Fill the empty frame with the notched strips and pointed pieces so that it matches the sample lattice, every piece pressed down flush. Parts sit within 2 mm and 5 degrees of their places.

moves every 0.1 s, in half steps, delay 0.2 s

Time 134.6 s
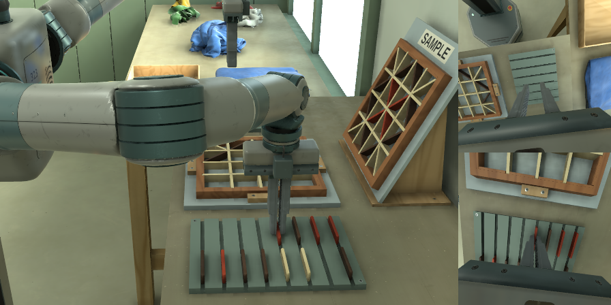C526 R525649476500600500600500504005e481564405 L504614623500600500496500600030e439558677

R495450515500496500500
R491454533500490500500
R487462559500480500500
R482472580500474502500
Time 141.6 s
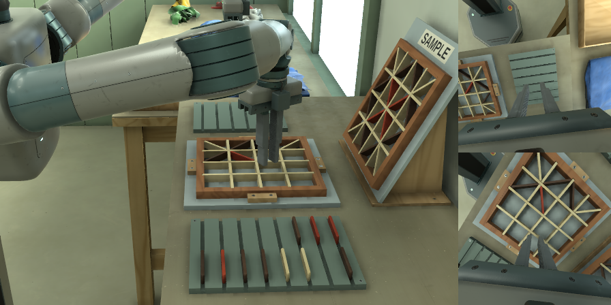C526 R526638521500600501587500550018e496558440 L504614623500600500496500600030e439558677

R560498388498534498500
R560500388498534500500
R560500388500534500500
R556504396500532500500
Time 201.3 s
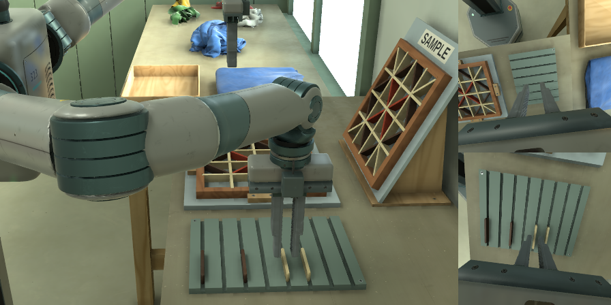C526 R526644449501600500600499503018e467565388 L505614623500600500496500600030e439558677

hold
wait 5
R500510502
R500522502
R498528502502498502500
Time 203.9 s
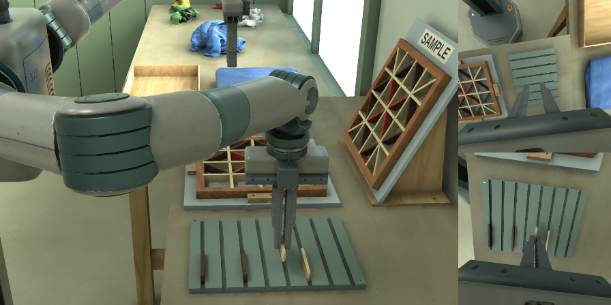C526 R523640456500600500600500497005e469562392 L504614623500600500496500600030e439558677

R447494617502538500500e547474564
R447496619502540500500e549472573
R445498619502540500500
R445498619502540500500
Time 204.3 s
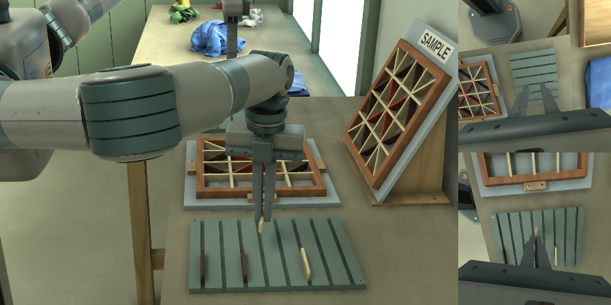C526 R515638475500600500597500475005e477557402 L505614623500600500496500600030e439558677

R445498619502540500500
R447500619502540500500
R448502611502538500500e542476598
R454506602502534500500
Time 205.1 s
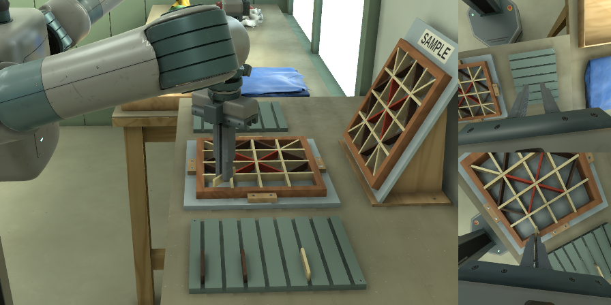C526 R499639512500600500578500438005e489549430 L504614623500600500496500600030e439558677

R491510512
hold
hold
hold
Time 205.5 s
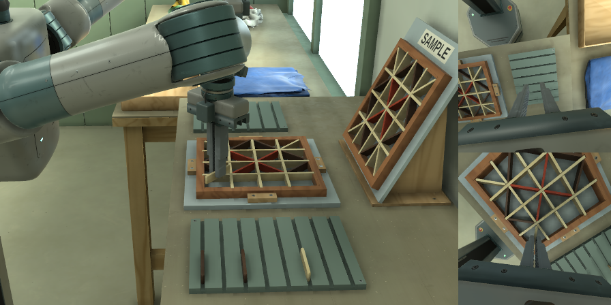C526 R496642518500600500574500432005e492550436 L505614623500600500496500600030e439558677

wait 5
R499502496
R499506496
R498512498
R498516498
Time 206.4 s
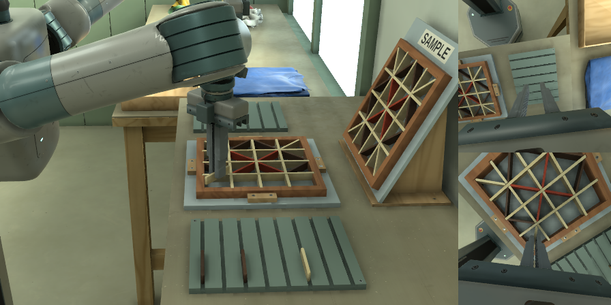C526 R496642518500600500574500432005e492550436 L504614623500600500496500600030e439558677

hold
hold
R498504498
hold
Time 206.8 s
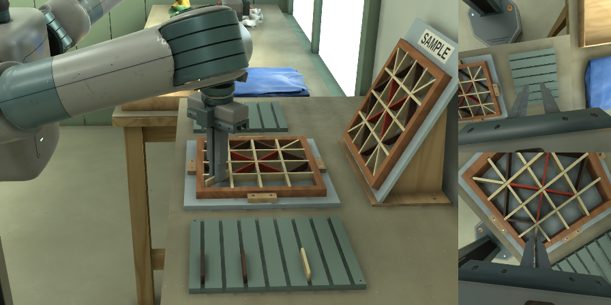C526 R496644518500600500574500432005e492551436 L504614623500600500496500600030e439558677

hold
R498510498
R498518498
R498524498
R498526498
R498524498
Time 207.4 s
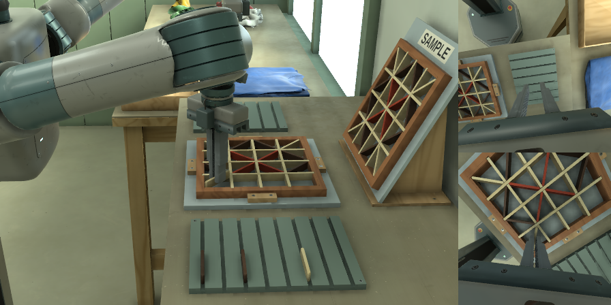C526 R496646518500600500574500432005e493552437 L504614623500600500496500600030e439558677

R498520498
R499518496
R499520496e504508509
hold
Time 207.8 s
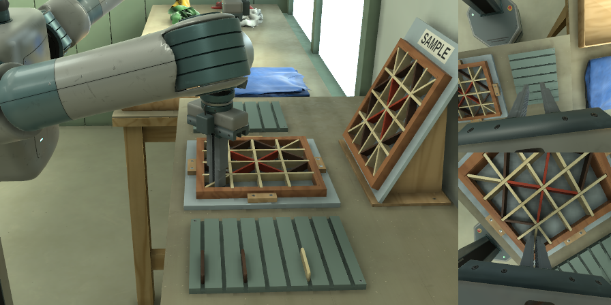C526 R496648518500600501574500432005e493554437 L504614623500600500496500600030e439558677

hold
hold
R499510496
R499500496500500500513
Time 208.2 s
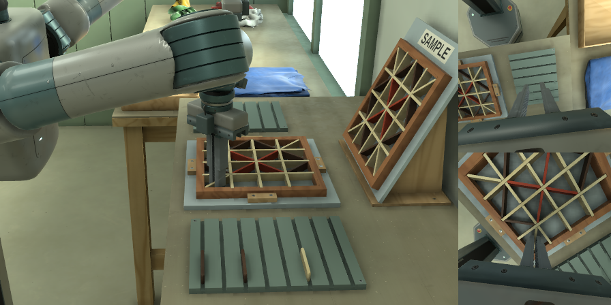C526 R496648518500600500574500432005e493553437 L504614623500600500496500600030e440558677

R497498495
hold
R496492499
R496492499
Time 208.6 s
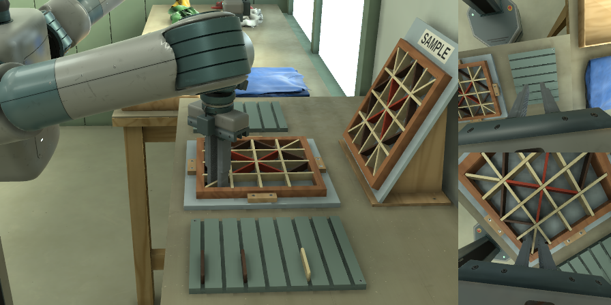C526 R496649517500600500573501432018e493553437 L505614623500600500496500600030e440558677

R498478500
R499462496
R500456484500496500500
R495460466500490500500
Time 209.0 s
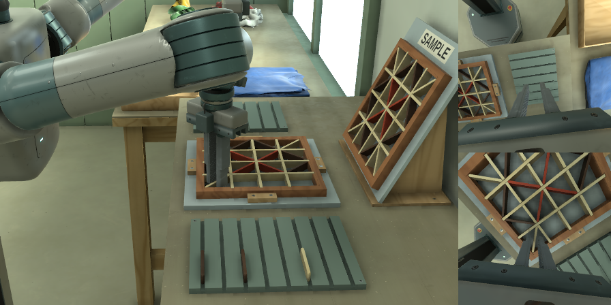C526 R496646518500600500574500432018e493552437 L504614623500600500496500600030e439558677

R492470443500482500500
R491478420500474500500
R490486399500468500500e458506402
R489492385500464500500
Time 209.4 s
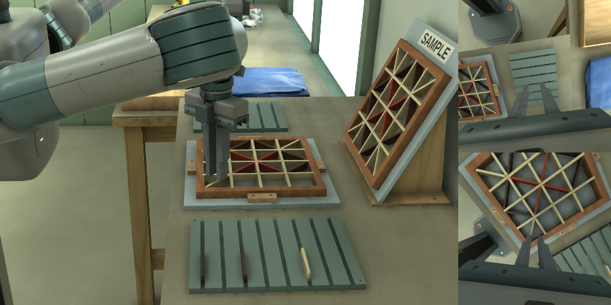C526 R496640511500600500578500438018e490549431 L504614623500600500496500600030e439558677

R488496378498462500500
R487498376498460500500
R489498377498460500500e429528388
R489498377500460502500e422530392
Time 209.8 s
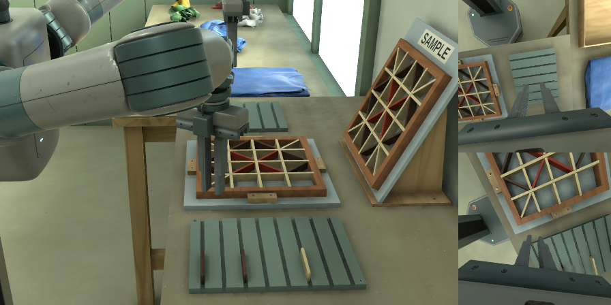C526 R494638492500600501590500456018e481551412 L504614623500600500496500600030e439558677

R487498376500460502500e417534397
R487500376498460502500e413538403
R489506385498464500500e417542414
R491512395498466500500e422538427
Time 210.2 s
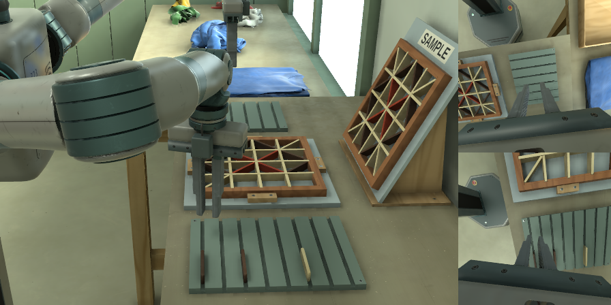C526 R492638468500600501598500482018e464558388 L504614623500600500496500600030e439558677

R491518414498472500500
R493522433498478500500
R494522454498484500500
R496520470
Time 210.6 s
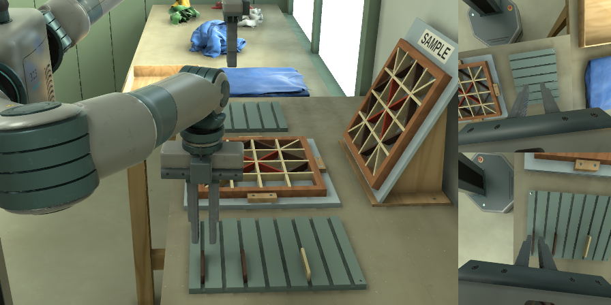C526 R491641452500600501600500500018e451565377 L504614623500600500496500600030e439558677

R497514485500496500500
R497510493
hold
hold
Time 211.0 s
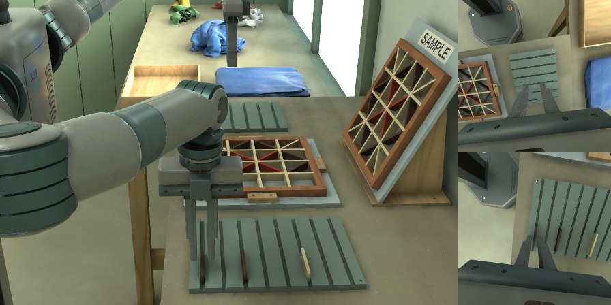C526 R491644448500600500600500504018e449567375 L505614623500600500496500600030e439558677

hold
hold
hold
R500498502
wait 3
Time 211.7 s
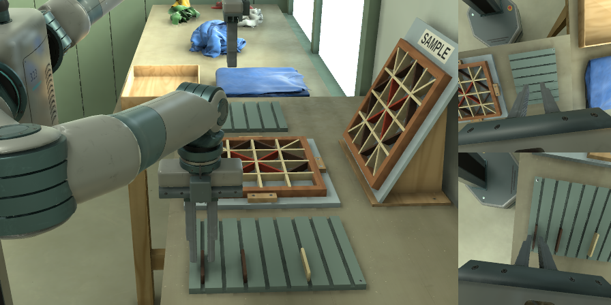C526 R491645448500600500600500504018e448568375 L504614623500600500496500600030e439558677

R498510502
R498522502
R498528502
R498524500
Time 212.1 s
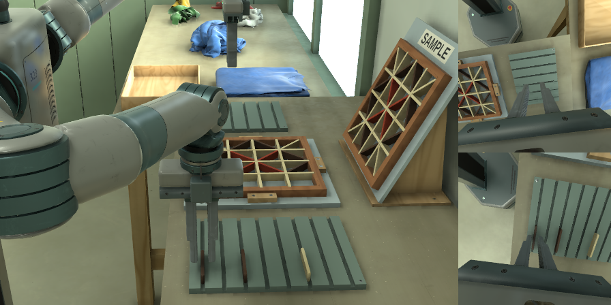C526 R491646448500600500600500504018e449568375 L504614623500600500496500600030e439558677

R498514500
hold
hold
R498500500500500500482
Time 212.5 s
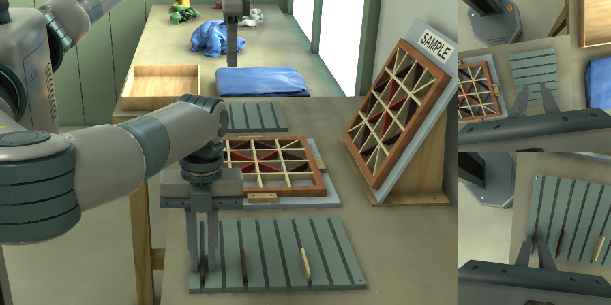C526 R491649448500600500600500504018e450570375 L505614623500600500496500600030e439558677

hold
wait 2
R498496500
R498478500
R500460502500498500500
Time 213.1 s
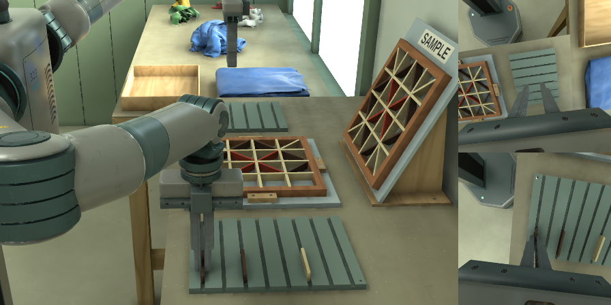C526 R491650448500600500600500504005e450570375 L504614623500600500496500600030e439558677

R503450515500494500500e511470513
R507452532500490500500
R514462556500482500500
R521472579500474500500
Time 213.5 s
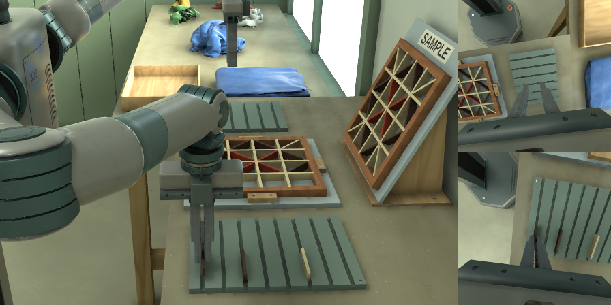C526 R491645449500600501600500505005e449567375 L504614623500600500496500600030e439558677

R527482600500468500500
R532488614500464500500e596466591
R532492622500462500500e598470602
R534494624500460498500e593476607
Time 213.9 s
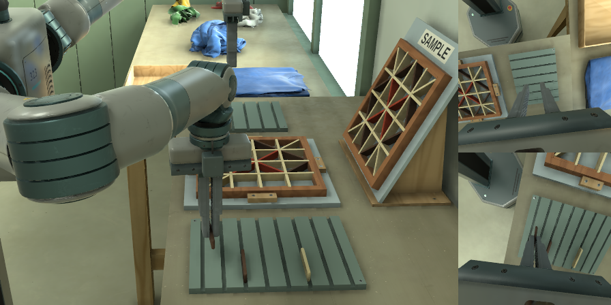C526 R495639461500600500598500518005e460561384 L504614623500600500496500600030e440558677

R534498624502460498500e586484610
R534500624502460498500
R534500622502462500500
R534498622502462498500
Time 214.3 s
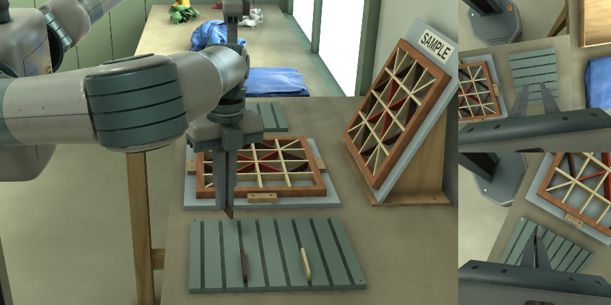C526 R501638482500600499591501541005e477556402 L505614623500600500496500600030e439558677

R532502614502464498500
R530506605502466498500e549508601
R524510585500472500500
R518512566500478498500
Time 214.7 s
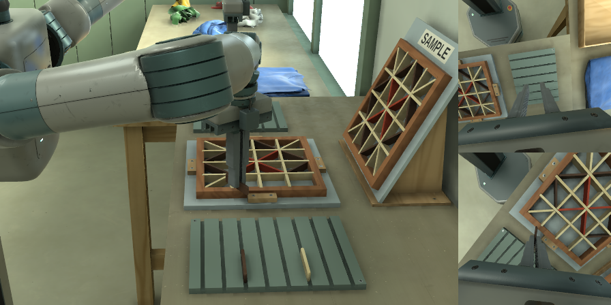C526 R507639506500600500578500563005e491557426 L505614623500600500496500600030e439558677

R511512543502484498500
R506512526502490498500
R503508513
hold
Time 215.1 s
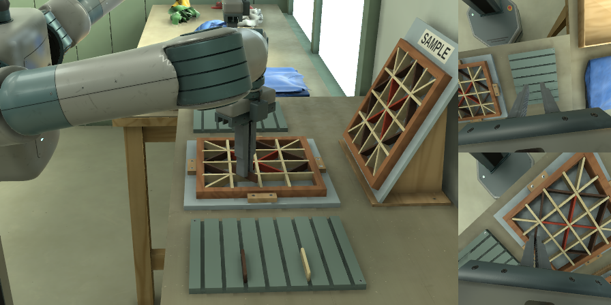C526 R511641517500600500569500572005e494558435 L505614623500600500496500600030e439558677

R498502500
hold
hold
hold
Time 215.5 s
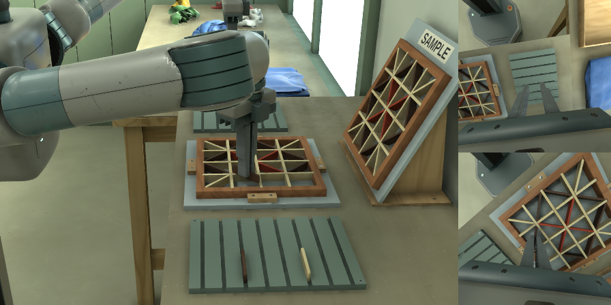C526 R511642519500600500568500573005e495559436 L504614623500600500496500600030e439558677

R498498500
hold
R498500500
R498502498
R499508496
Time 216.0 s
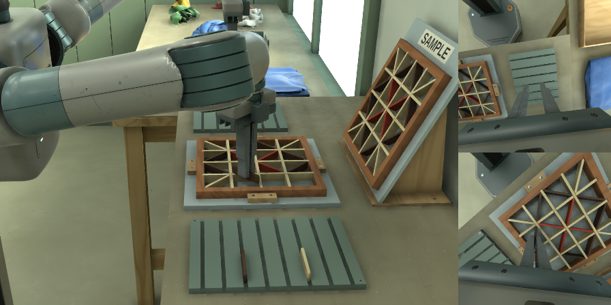C526 R511642519500600500568500573005e495559436 L504614623500600500496500600030e439558677

R499514496
R497514497
hold
hold
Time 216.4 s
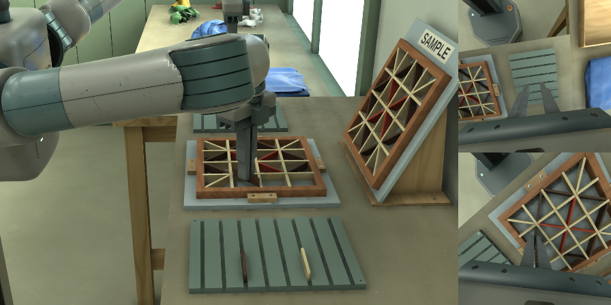C526 R511644518500600500568500573005e495560436 L504614623500600500496500600030e439558677

R498514500
R498520500
R498526500
R498526498
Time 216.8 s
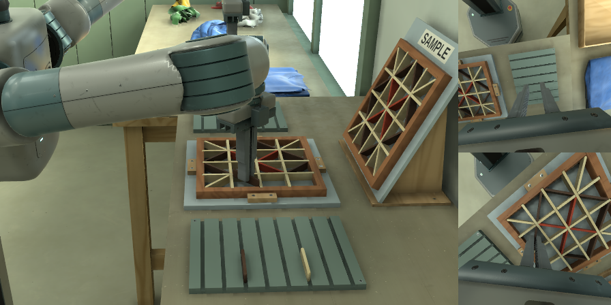C526 R511645518500600500568500573005e495560436 L504614623500600500496500600030e439558677

R498526498
R498522498
R498518498
R498518498
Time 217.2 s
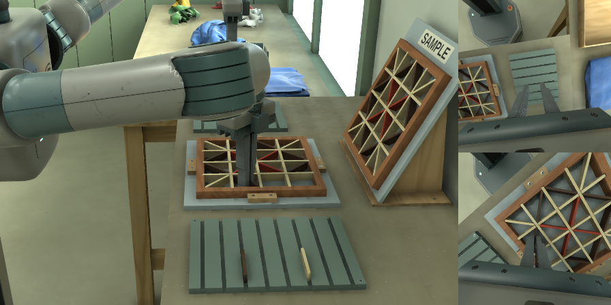C526 R511648519500600500568500573005e496563436 L504614623500600500496500600030e439558677

hold
hold
R498510498
R498504498500500500513
R498502498
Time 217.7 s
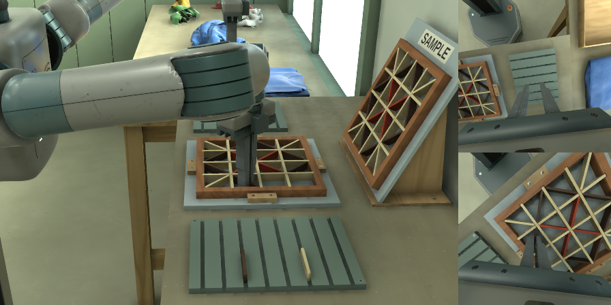C526 R511648519500600501568500573005e496563436 L504614623500600500496500600030e440558677

R498496500500500500500
hold
R497492497
R497478497
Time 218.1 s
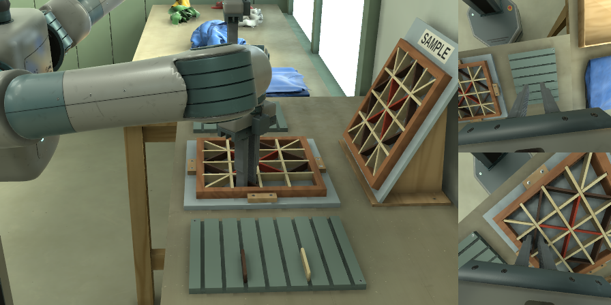C526 R511649519500600500568500573018e496563437 L505614623500600500496500600030e439558677

R499462496e494478499
R498454483500504500500e489470487
R497456467500510500500
R495466441500518500500
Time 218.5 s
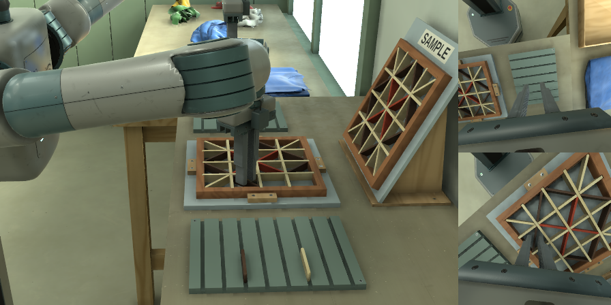C526 R511645518500600500568500573018e496561436 L505614623500600500496500600030e439558677

R495474421500526500500
R494484400500532500500
R493490386500536500500e454498406
R493494377500538500500e445500397
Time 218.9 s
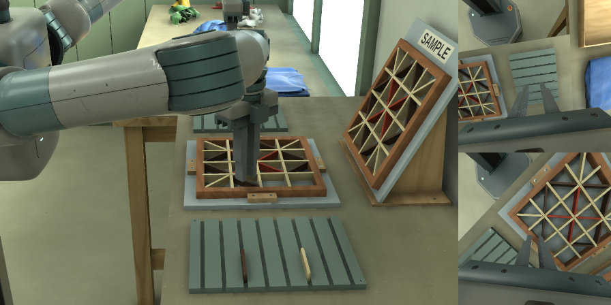C526 R511639508500600500576500565018e492557428 L504614623500600500496500600030e439558677

R491496375500540500500e440504400
R491498375500540500500e438510404
R491500377498540500500e435512407
R493500377498540500500e432516411
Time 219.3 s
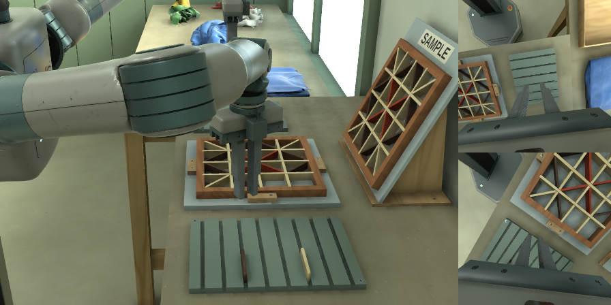C526 R510638488500600501589500546018e482557410 L504614623500600500496500600030e439558677

R493500377500538502500e431518417
R493504384500536502500
R493510394500534500500
R493518414498528500500
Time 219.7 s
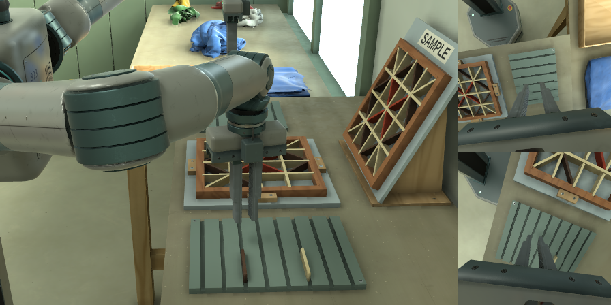C526 R509638464500600501598500521018e467560390 L504614623500600500496500600030e439558677

R495522433498522500500
R496522454498516500500
R499522469
R498516483
